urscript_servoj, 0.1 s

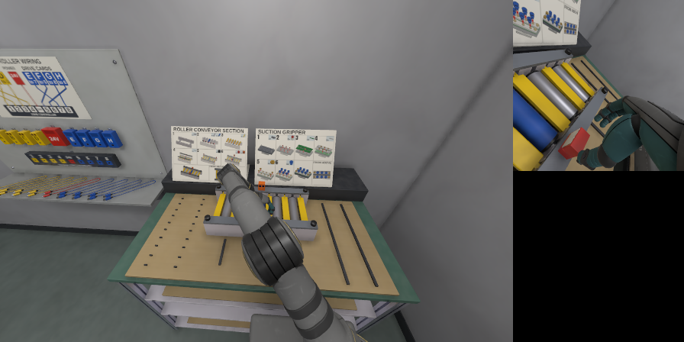R joints -55 41 -31 72 -13 89 120, 475 175 179, 1 -1 -100, -1 -100 1, 49, tips 12 9 105, 18 70 106, 3 70 106. Torso joints 578. Base. Camera 27 165 715, 80 5 -60, 6 -100 0
servoj([-0.9563, 0.7087, -0.5465, 1.2594, -0.2285, 1.5612, 2.0903])
rq_move(100)
set_thumb([0.012, 0.009, 0.105])
set_index([0.018, 0.070, 0.106])
set_middle([0.003, 0.070, 0.106])
set_torso([0.578])
set_base([0.000, 0.000, 0.0000])

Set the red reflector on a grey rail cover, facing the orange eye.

servoj([-1.0366, 0.5047, -0.5859, 1.4288, -0.3031, 1.5930, 2.0931])
rq_move(56)
set_thumb([0.012, 0.001, 0.104])
set_index([0.018, 0.077, 0.106])
set_middle([0.004, 0.077, 0.105])
set_base([0.000, 0.000, -0.0001])
